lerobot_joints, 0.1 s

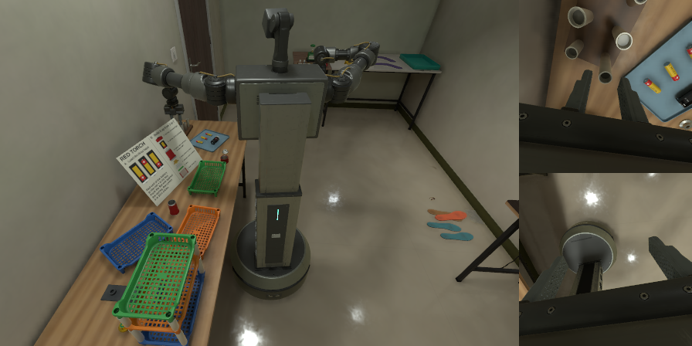R joints 102 43 -100 126 -84 7 173, 434 -271 271, 0 0 -100, 0 -100 0, 110. L joints 94 60 -122 73 -62 10 106, 501 582 132, 1 0 -100, 2 -100 0, 36. Torso joints 813. Base. Camera -978 148 943, 76 -5 -65, -6 -100 1
{"right_j1.pos": 102.4, "right_j2.pos": 42.8, "right_j3.pos": -99.6, "right_j4.pos": 125.8, "right_j5.pos": -83.7, "right_j6.pos": 6.9, "right_j7.pos": 172.5, "right_grip.pos": 100, "left_j1.pos": 93.8, "left_j2.pos": 59.8, "left_j3.pos": -122.2, "left_j4.pos": 72.7, "left_j5.pos": -62.4, "left_j6.pos": 10.1, "left_j7.pos": 105.7, "left_grip.pos": 33, "t1.pos": 812.8, "forward.pos": 0.0, "left.pos": 0.0, "turn_left.pos": 0.0}

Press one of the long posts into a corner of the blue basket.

{"right_j1.pos": 102.4, "right_j2.pos": 42.7, "right_j3.pos": -99.6, "right_j4.pos": 125.7, "right_j5.pos": -83.7, "right_j6.pos": 6.9, "right_j7.pos": 172.4, "right_grip.pos": 100, "left_j1.pos": 89.4, "left_j2.pos": 58.0, "left_j3.pos": -121.9, "left_j4.pos": 69.4, "left_j5.pos": -59.2, "left_j6.pos": 10.5, "left_j7.pos": 105.3, "left_grip.pos": 33, "t1.pos": 812.7, "forward.pos": 0.0, "left.pos": 0.0, "turn_left.pos": 0.0}
